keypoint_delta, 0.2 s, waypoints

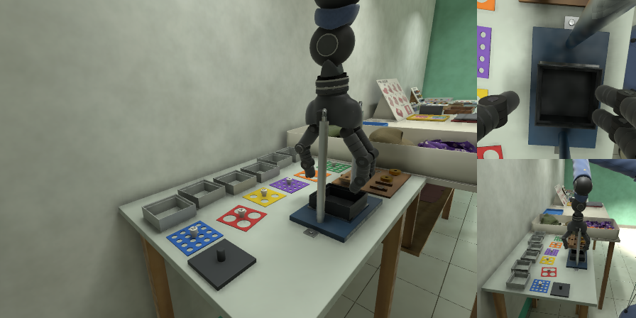R 195 201 499, 8 99 8, 69 0 -73, 87, tips 0 -55 177, 15 54 178, -15 54 178. Camera 286, -2 29 96, 100 6 0

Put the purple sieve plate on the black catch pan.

R479496541501502481491501510t500503500i500488500m500488500
